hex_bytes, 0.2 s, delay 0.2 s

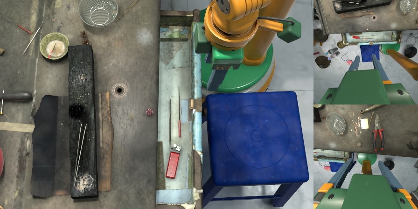R 1 763 688, 0 100 0, 2 0 100, 80. L 101 681 287, -2 100 -1, -3 1 100, 38. Camera 947, 1 95 32, 100 -1 0

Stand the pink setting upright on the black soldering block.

80080080080080080000087289C9688548E366887A
